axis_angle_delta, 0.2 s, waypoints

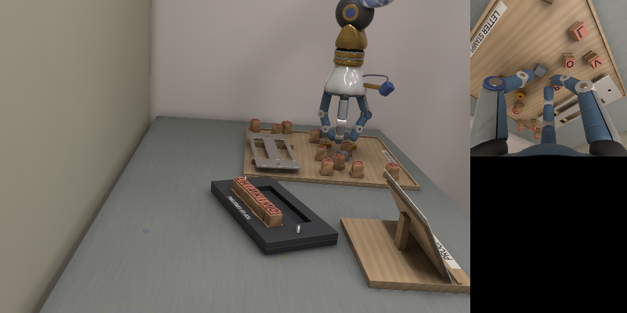R 454 -207 65, -1 1 -100, 95 32 0, 25, tips 0 -34 146, 12 7 146, -12 7 147. Base. Camera 695 803 347, -2 -95 -32, -100 0 6

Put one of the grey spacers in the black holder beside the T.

position: -0.3 -0.6 -0.2; rotation: -0.88 0.48 -0.05 0.3; gripper: 2.5; thumb: 0.0 0.0 0.0; index: 0.1 0.0 -0.1; middle: -0.1 0.0 0.0
base: 0.0 0.0 0.0
